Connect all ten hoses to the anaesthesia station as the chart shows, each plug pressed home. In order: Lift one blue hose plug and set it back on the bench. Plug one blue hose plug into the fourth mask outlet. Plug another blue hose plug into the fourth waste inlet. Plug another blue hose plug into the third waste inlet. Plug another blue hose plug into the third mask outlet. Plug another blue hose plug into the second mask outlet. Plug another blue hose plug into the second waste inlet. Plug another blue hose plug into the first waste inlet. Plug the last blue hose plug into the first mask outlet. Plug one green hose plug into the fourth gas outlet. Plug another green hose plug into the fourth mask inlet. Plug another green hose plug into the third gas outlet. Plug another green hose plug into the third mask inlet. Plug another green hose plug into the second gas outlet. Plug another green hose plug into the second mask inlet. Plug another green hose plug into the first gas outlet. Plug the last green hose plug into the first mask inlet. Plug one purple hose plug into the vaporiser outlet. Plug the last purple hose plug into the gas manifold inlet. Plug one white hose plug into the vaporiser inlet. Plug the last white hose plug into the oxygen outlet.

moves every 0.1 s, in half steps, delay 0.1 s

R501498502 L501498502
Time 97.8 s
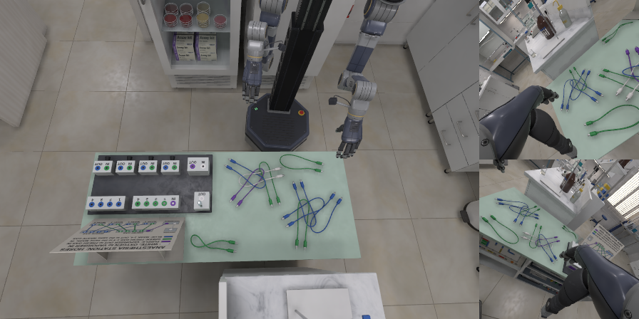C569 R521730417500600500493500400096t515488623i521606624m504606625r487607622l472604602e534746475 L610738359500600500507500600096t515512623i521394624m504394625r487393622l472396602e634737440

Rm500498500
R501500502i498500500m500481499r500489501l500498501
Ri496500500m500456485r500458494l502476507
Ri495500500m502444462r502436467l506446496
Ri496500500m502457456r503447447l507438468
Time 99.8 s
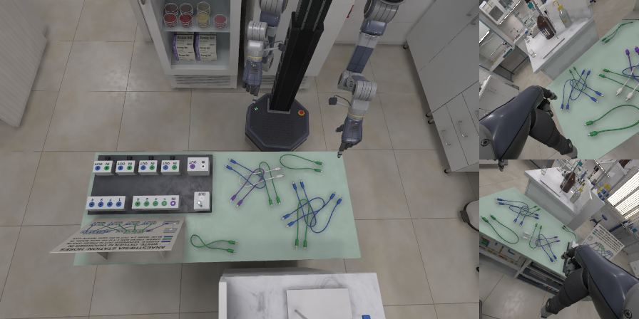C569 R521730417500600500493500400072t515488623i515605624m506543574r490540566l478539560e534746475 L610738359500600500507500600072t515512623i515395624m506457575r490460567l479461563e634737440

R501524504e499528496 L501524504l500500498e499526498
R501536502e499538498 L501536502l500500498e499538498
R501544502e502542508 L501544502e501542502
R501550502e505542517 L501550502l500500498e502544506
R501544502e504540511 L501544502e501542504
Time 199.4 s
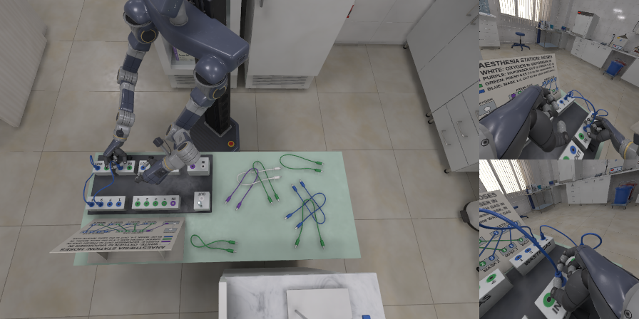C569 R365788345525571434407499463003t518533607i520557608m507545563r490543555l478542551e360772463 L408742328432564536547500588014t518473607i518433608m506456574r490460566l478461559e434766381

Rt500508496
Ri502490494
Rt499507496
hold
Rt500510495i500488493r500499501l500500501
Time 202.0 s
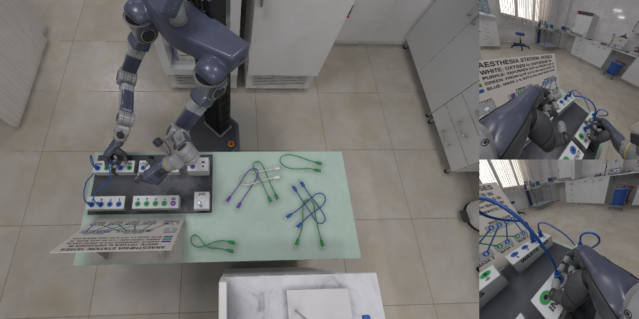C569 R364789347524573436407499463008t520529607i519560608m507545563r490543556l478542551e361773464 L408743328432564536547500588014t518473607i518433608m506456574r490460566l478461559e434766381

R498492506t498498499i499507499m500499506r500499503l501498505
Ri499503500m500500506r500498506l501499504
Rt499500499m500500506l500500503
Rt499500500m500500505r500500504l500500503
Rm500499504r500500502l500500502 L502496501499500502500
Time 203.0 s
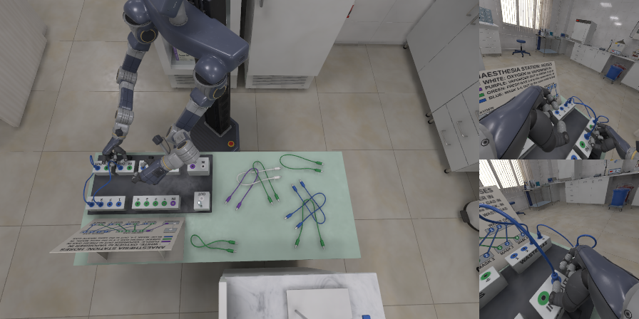C569 R364787348524573436407499464014t518526607i517567607m507543574r490541566l479540559e360773465 L407736326429564531546508589014t518473607i518433608m506456574r490460566l478461559e435765378

L495424482478496514500e513486466
L497412486476498515500e520482460
L499404490473498515500e526482455
L498396496470500516500e530480452
L497394505469502518500e536478450
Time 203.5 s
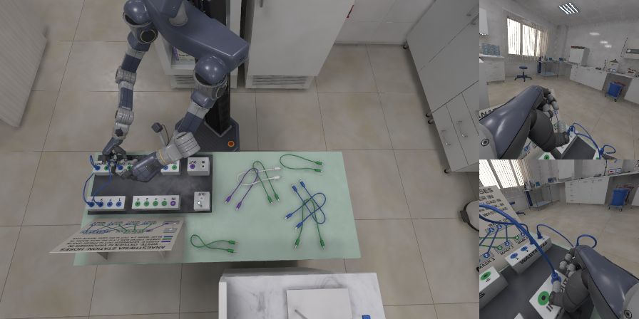C569 R364787348524573436407499464014t518526607i517567607m507543574r490541566l478539560e360772465 L405712321420559514541535585014t518473607i518433608m506456574r490460566l478461559e440761367

L498394513470504516500e542476449
L496398524469506513500e550472447
L492404533471508512500e558470450
L488416543473510508500e566468453
L484432549475512505500e575466457
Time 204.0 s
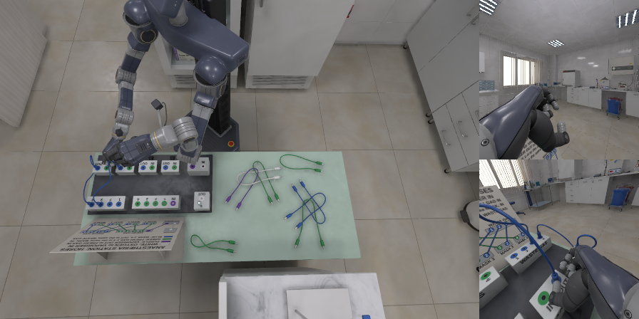C569 R364787348524573436407499464014t518526607i517567607m507543574r490541566l478539560e359772465 L403684326414551503539562568014t518473607i518433608m506456574r490460566l478461559e452752352

L479450553478514500500e580464460
L475468555483516496500e583458467
L471488553491516492500e586454473
L470508548498516489500e590452481
L473526540503514485500e590450488
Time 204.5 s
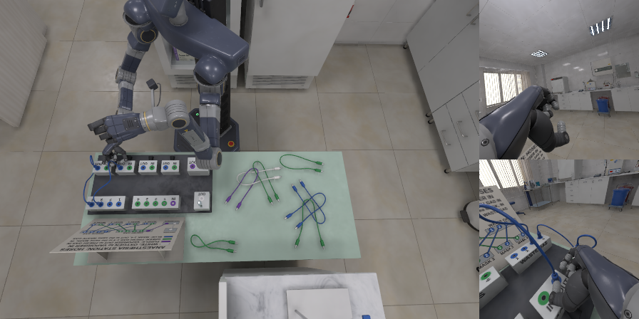C569 R364787348524573436407499464014t518526607i517567607m507543574r490541566l478539560e360772465 L397675340417556506551569552014t518473607i518433608m506456574r490460566l478461559e475740341

L478540529510512482500e587448496
L484552516515508481500e584448504
L492562504522502481500e586446512
L499568494527498482500e581446519
L507570486528494483500e575448524
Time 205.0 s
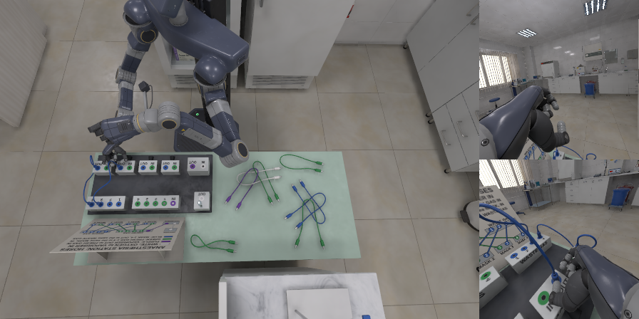C569 R364787348524573436407499464014t518526607i517567607m507543574r490541566l478539560e360772465 L392690345429568521565551557014t518473607i518433608m506456574r490460566l478461559e500725340

L516570477530490484500e566450527
L523568472531486487500e561456531
L527564470529484488500e554456531
L530558470528482490500e546460531
L532552471527482492500e536464529
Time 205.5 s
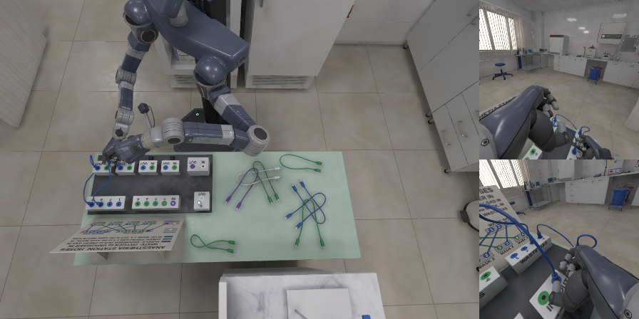C569 R364787348524573436407499464014t518526607i517567607m507543574r490541566l478539560e359772465 L398709337435569533562523575014t518473607i518433608m506456574r490460566l478461559e519712348

L532546474524482492500e530464527
L533540476521482495500e528474526
L528532480517486497500e522478522
L522524486512488496500e516482516
L517516490508490498500e511488512
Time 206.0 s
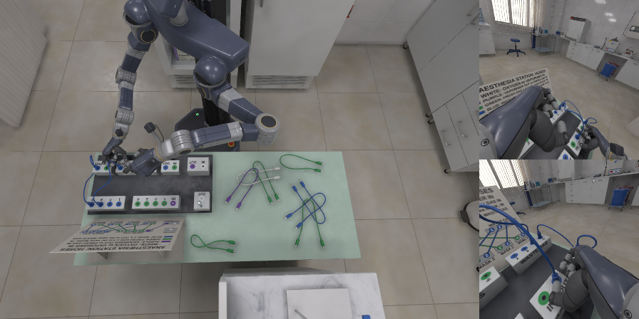C569 R364787348524573436407499464014t518526607i517567607m507543574r490541566l478539560e359772465 L406721330433565536550503587014t518473607i518433608m506456574r490460566l478461559e528704356

L509508497e504488508
L504502501501498498500e499492502
hold
hold
hold
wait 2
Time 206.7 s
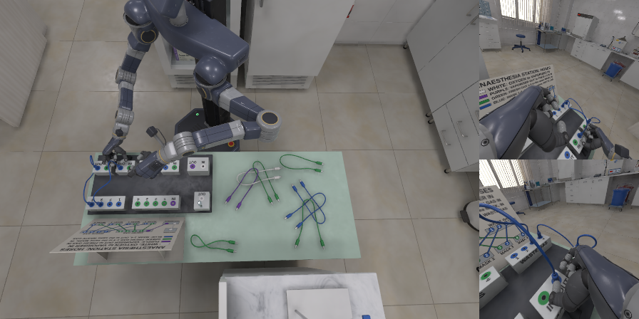C569 R364787348524573436407499464014t518526607i517567607m507543574r490541566l478539560e359772464 L408722328432564536547500589014t518473607i518433608m506456574r490460566l478461559e529702358

L498500506
hold
hold
hold
R493480517t500502500i500499500 Lt499502500i499498500
R488456533502500501500t500504499i501497499m500500499r500500498l501500498
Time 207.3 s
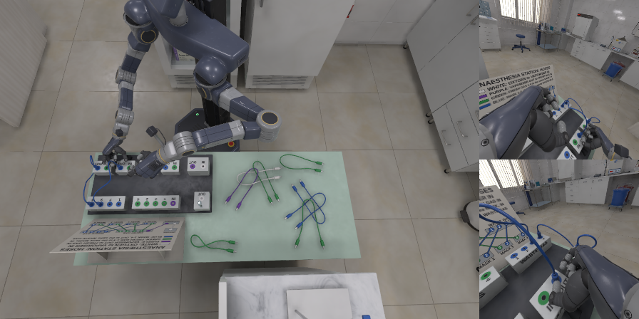C569 R364787348524573436407499463014t518526607i517567607m507543574r490541566l478539560e359772464 L408723329432564536547500588014t518473607i518433608m506456574r490460566l478461559e529701358

R488430533508504503500t500502500i500499500m499500500r500499500l501500500
R486416524514508505500t500503499i500497499m500500499r500500499l501500499e464458461 Lt500501500
R483428522522510507500t500499500i500499500m500500501r500500501l500500501e458446448
R474448524528514509500i500500501
R470464526532514510500
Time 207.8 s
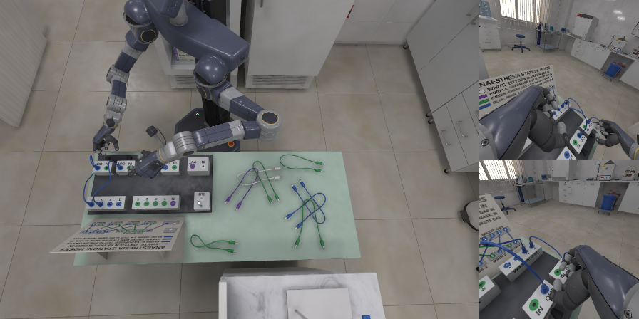C569 R359769356517582445405499470009t518529606i518564607m506543573r490540565l479539559e353765460 L408723329432564536547500589017t517475607i517431608m506456574r490460566l478461559e529701358

R468470526532514510500
R467474528532516507500
R465476530530516506500
R465478530532516507500
R465480530533516505500
